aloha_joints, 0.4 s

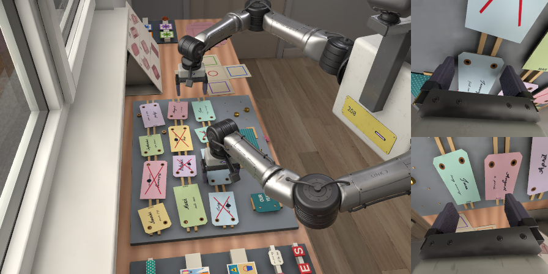R joints 99 78 -105 102 -89 84 -51, 455 -490 114, 0 0 -100, 97 -25 0, 88. L joints 77 -2 -89 76 77 -88 -24, 499 -121 38, 0 0 -100, 98 -21 0, 88. Torso joints 296. Base. Camera 862 577 894, -30 -68 -66, -92 38 3
[1.341, -0.031, -1.559, 1.331, 1.346, -1.535, -0.422, 0.94, 1.723, 1.361, -1.827, 1.786, -1.559, 1.458, -0.894, 0.94, 0.296, 0.000, 0.000, 0.000]

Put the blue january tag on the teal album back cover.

[1.336, -0.031, -1.560, 1.331, 1.341, -1.531, -0.413, 0.74, 1.723, 1.361, -1.827, 1.786, -1.559, 1.457, -0.894, 0.94, 0.296, 0.000, 0.000, 0.000]
